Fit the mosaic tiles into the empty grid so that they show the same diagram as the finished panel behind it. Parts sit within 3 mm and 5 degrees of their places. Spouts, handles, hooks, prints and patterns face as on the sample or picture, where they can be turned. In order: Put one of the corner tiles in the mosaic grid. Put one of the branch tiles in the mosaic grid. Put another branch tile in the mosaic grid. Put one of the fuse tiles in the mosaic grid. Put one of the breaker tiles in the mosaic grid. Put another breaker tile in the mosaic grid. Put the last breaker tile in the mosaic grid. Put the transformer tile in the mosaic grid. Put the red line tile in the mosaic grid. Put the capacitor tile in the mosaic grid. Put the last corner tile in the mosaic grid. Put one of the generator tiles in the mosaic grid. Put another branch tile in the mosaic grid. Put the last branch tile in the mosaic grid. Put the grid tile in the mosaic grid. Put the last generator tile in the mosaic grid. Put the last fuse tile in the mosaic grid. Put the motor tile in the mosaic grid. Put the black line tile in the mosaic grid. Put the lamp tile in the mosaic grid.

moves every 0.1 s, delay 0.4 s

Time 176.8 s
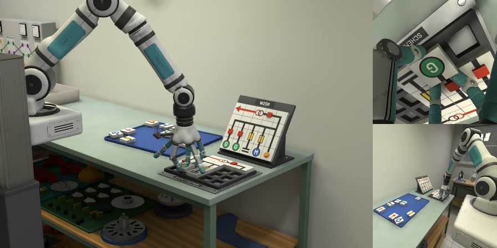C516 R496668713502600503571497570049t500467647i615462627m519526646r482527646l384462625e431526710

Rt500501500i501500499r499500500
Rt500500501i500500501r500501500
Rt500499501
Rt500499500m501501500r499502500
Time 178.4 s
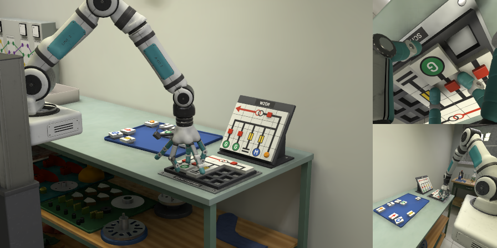C516 R496668713502600503571496570069t500459647i611464631m525534646r474536646l386463628e431526710

R499482499t500508500m495493500r505494500
R499485500498499501500t500510500m493490500r507491500
R500494501497499502500t500511500m493490500r507490500
R500500501m493490500r507490500
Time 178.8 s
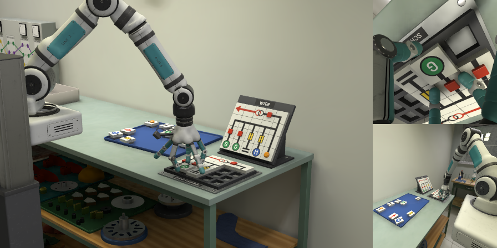C516 R496668713502600503571496570069t500461647i613463629m526536647r473536647l387463629e431526710

R499501500499500501500t500505500m496495500r507490500
R499501500t500504500m496495500r504495500
R499501500m497496499r504495499
R499501499t500507497i499501501m496494497r504495497l501501501
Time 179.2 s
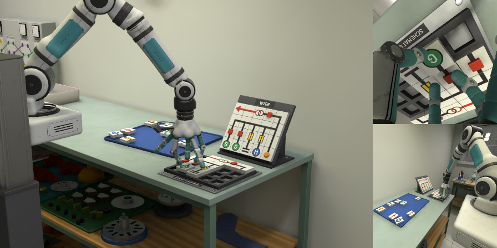C516 R496663713501600500570499571044t500473647i613463629m518525647r481527647l387463629e429524711

R499501499t500501500i499500500m499498500r501498500l500501500
R499502500i500500499
R499504500t500497501i501500499m501501501l499500499
R499506500
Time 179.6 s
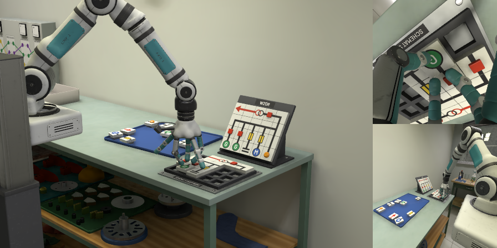C516 R496664713500600500570500571029t500478647i613463629m514519647r486519647l387463629e429524711

R499508499
R499512499
R498518500
R498514500
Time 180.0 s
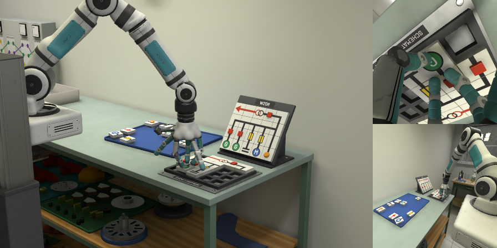C516 R496666713500600500570500571027t500479646i613464629m513517647r487518647l387464629e430525711

Rt500498502m500503501r499502501
Rt500500501i499500501m499500500r501500500l501500501
Rt500505498i496501504m496497498r503496498l505501504
R498511500t500506497i495501505m495495497r504494497l506501505
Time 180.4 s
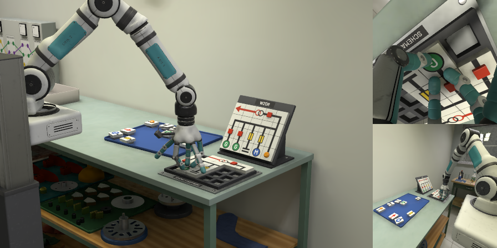C516 R497668713501600500570500571025t500479645i613464629m513516645r488516646l387464629e432527712

R498503500t500499500i497501503m500501500r500500499l503501503
R498492501t500485503i501500499m508512503r492512503l498499499
R497475508t500477504i504499496m513518504r487518504l496499496
R496463518m511515503r489516503
R494469533r493509501l497499497
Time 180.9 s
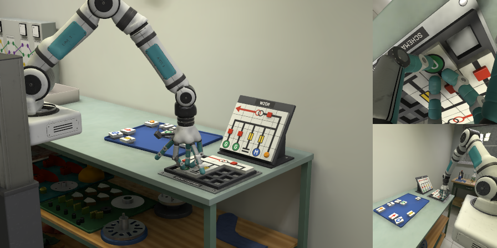C516 R496669713500600500570500571015t500485642i610464632m510513643r491513643l391465632e432527712

R492483546
R492493553500501500500l496499496
R493497554
R492498554l497499497
